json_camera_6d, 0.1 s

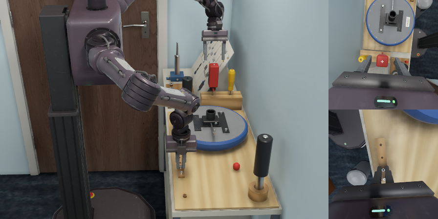R 62 209 1657, 1 87 50, 100 -2 2, 10. L 224 -233 1962, 1 99 17, -100 2 -2, 67. Base. Camera 1035, 0 -87 -50
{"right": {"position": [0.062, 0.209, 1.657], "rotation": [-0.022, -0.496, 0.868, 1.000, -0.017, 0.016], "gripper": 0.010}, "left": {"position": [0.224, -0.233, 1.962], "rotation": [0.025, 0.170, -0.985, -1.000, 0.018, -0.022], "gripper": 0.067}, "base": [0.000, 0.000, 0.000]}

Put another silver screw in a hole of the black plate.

{"right": {"position": [0.062, 0.199, 1.652], "rotation": [-0.023, -0.495, 0.869, 1.000, -0.019, 0.015], "gripper": 0.000}, "left": {"position": [0.225, -0.233, 1.962], "rotation": [0.025, 0.170, -0.985, -1.000, 0.018, -0.022], "gripper": 0.067}, "base": [0.000, 0.000, 0.000]}
